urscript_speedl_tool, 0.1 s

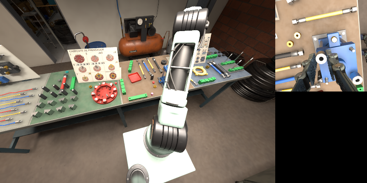R 315 487 655, 0 100 0, 32 0 -95, 23. Base. Camera 700, 0 82 58, 100 0 0

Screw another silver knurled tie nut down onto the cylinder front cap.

speedl(in_tool([0.000, 0.000, 0.000, 0.00, 0.01, 2.21]), a=5)
rq_move(232)
set_base([0.000, 0.000, 0.00])
